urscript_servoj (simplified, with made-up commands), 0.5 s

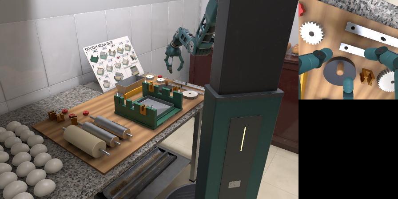R joints -3 33 66 20 -63 149, 618 63 122, 0 0 -100, -86 -51 0, 58, tips 0 -37 152, 33 19 152, -32 19 152. Torso joints 732. Base. Camera -831 424 644, 89 -13 -44, -15 -99 -1
servoj([-0.0552, 0.5702, 1.1522, 0.3413, -1.1062, 2.6014])
rq_move(154)
set_thumb([0.000, -0.037, 0.152])
set_index([0.033, 0.019, 0.152])
set_middle([-0.032, 0.019, 0.152])
set_torso([0.732])
set_base([0.000, 0.000, 0.0000])

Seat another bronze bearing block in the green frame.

servoj([-0.0585, 0.5686, 1.1546, 0.3382, -1.1059, 2.6048])
set_thumb([0.000, -0.038, 0.152])
set_index([0.033, 0.019, 0.153])
set_middle([-0.033, 0.019, 0.153])
set_base([0.000, 0.000, 0.2752])
